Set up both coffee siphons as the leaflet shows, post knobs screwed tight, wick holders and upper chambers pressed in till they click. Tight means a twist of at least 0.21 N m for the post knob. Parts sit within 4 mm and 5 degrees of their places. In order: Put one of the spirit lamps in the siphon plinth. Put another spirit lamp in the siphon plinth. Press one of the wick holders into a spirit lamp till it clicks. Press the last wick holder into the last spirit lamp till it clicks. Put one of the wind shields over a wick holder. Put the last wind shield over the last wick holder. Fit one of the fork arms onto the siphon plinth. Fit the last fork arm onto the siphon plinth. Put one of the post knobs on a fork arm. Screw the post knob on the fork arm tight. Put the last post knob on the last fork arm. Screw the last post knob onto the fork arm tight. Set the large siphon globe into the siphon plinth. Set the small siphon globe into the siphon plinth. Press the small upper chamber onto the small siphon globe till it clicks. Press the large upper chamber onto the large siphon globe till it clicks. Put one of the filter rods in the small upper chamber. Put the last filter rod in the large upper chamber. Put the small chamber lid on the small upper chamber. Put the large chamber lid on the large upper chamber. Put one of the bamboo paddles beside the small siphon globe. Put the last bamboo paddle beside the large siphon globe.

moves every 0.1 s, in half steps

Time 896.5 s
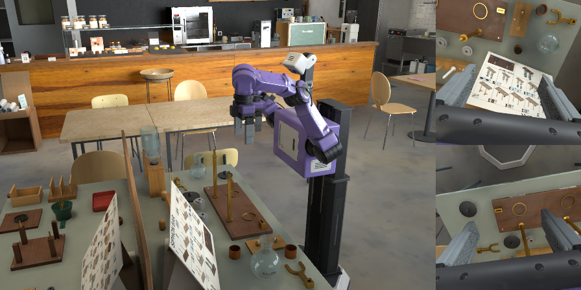C521 R541648679500600500531500405094e534601762 L523622569500600500531500405094e579594625

hold
R500496500 L500496500
R500488500e500488500 L500488500e500488500
R500474500e500474500 L500474500e500474500
R500458500e500458500 L500458500e500458500
R501444501e500448500 L501444501e500448497
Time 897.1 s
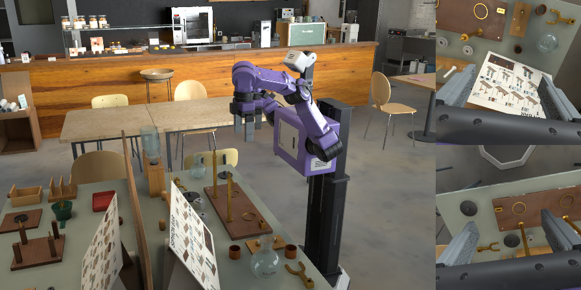C521 R541645679500600500531500405094e535598762 L523618568500600500531500405094e579591625

R501432501e504442499 L501430501e503442492
R500432500e503440500 L500432500e502442493
R500436500e501440499 L500436500e502442496
R500442500e500442500 L500442500e500442500
R500442500e500442500 L500442500e500442500
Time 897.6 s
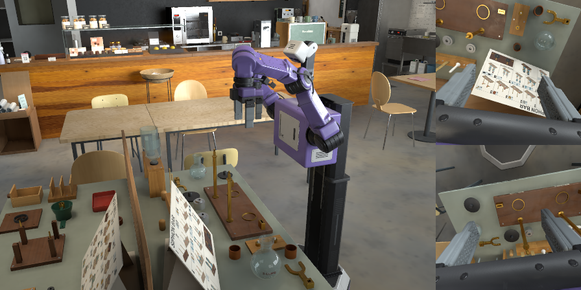C521 R541632679500600500531500405094e535587762 L523606569500600500531500405094e579580624

R500442500e500442500 L500442500e500442500
R500444500e500442500 L500444500e499442501
R500444500e500442500 L500444500e499442501
R500442500e500442500 L500442500e500442500
R500442500e500442500 L500440500e500442500
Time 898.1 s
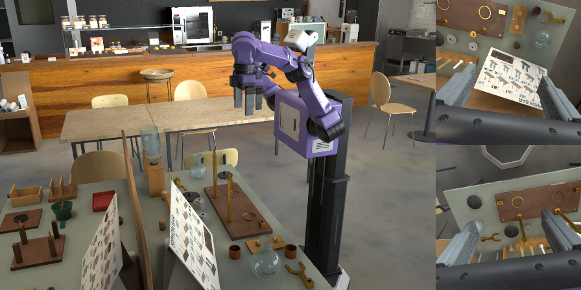C521 R541621679500600500531500405094e535575762 L523595569500600500531500405094e579569624

R500442500e500442500 L500440500e500442500
R500442500e500442500 L500442500e500442500
R500442500e500442500 L500442500e500442500
R500444500e500442500 L500444500e501442501
R500450500e497444500 L500450500e500442506
